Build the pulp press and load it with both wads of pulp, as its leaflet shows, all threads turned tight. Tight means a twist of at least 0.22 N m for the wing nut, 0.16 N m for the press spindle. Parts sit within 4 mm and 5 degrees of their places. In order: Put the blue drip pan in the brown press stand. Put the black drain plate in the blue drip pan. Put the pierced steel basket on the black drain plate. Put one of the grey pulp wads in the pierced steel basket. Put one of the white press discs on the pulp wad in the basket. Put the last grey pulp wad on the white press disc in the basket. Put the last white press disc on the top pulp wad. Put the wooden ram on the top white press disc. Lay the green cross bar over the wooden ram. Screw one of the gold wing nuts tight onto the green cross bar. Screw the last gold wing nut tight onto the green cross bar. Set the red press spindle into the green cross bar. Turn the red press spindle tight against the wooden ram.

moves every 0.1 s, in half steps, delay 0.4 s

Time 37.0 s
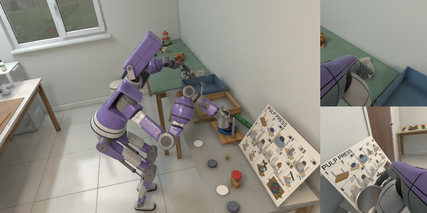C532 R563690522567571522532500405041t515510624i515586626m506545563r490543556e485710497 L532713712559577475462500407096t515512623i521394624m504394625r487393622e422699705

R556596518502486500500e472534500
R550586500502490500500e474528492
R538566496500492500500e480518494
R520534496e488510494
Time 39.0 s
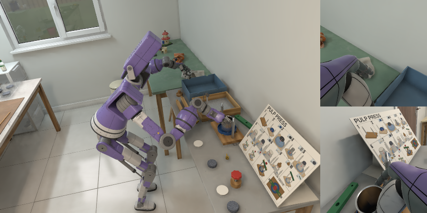C532 R577722547562571535550500413041t516510624i515586626m506545563r490543556e482722508 L532713712559577475462500408096t515512623i521394624m504394625r487393622e422699705

Rt500499500i500502500
Rt501499500i500502500
Rt501498500i500503500
Rt500491500i500507500m500499504r500499504
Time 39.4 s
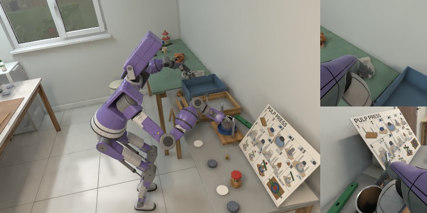C532 R577722547562571535550500413043t515508624i515586625m506545563r490543556e482722508 L532713712559577475462500408096t515512623i521394624m504394625r487393622e422699705

Rt500492500i500505500m500498507r500498506
Rm500498507r500497507
Rt500499500m500499507r500499505
Rr500500504
Rm500500503
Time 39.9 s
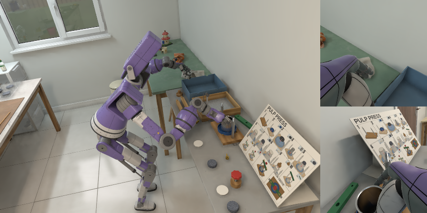C532 R577722547562571535550500413051t515502624i515593625m506545565r490542558e482722508 L532713712559577475462500408096t515512623i521394624m504394625r487393622e422699705

Rr500500502
hold
Rm500500501
R494486498t500502500i500499500
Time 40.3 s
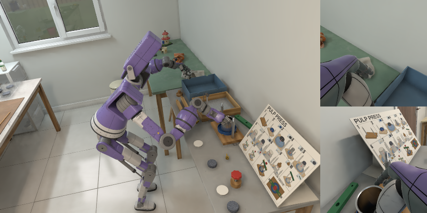C532 R577722547562571535550500413054t515499624i515594625m506543573r490541565e482722508 L532713712559577475462500408096t515512623i521394624m504394625r487393622e422699705

R482458494t500509501i500492501m500501500r500500499
R454448488t500502500i500498500r500499500e498490478
R414466486500502502500t500505500i500495500r500500499e476502466
R400496464500504502500t500516500i501485500m500500498r500500498e448514450
R412516426500506502500t500502500i500498500m500500501r500501500e424512428
R434528396t500496500i500504500r500500501e408500412
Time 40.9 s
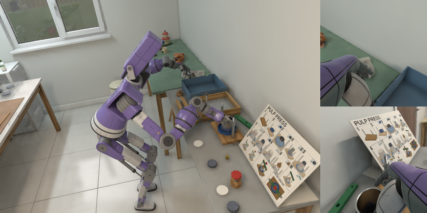C532 R575718547562570535550500413051t515502625i515592626m506543574r490540566e483721508 L532713712559577475462500408096t515512623i521394624m504394625r487393622e422699705

R446530382500504504500e398486406
R452530380498504504500e394472410
R454532378498504502500e388458414
R454532378500504502500e384446422
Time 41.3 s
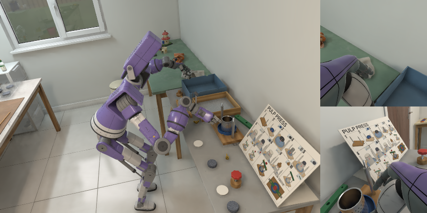C532 R557715538562571533547500412034t515513625i516580626m506544573r490540564e473722497 L532713712559577475462500408096t515512623i521394624m504394625r487393622e422699705

R454530380500504502500e388434434
R454528382498504502500e394430448
R456528386498506502500
R462526402
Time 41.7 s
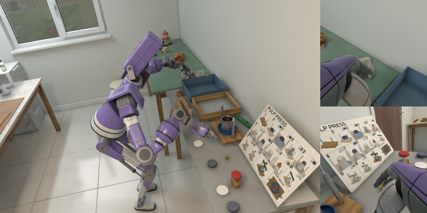C532 R547722513562572531545500411047t515504625i515589626m506544575r490540566e450717478 L532713712559576475462500408096t515512623i521394624m504394625r487393622e422699705

R470522422
R480514450
R492506478
hold
